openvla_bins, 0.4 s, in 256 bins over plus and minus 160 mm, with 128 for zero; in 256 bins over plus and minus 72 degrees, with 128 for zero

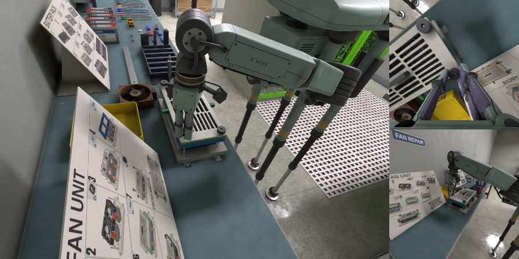R -24 -2 548, -9 71 70, -25 66 -71, 24. Base. Camera 513, 9 -71 -70

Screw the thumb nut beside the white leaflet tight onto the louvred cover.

128 130 130 128 128 128 32 128 128 128
